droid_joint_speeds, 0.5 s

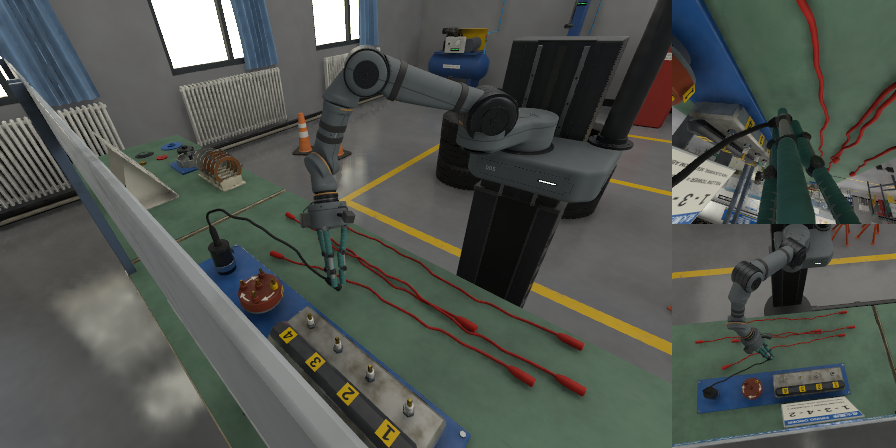R joints 17 30 62 99 44 47 -54, 572 -195 53, 34 43 -84, -73 -45 -52, 20. Torso joints 806. Base. Camera 938 231 619, -55 -61 -57, -71 70 -7

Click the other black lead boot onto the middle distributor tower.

[-0.11, 0.17, -0.36, 0.24, 0.10, -0.08, -0.28, 1.00, 0.000, 0.000, 0.000, 0.000]
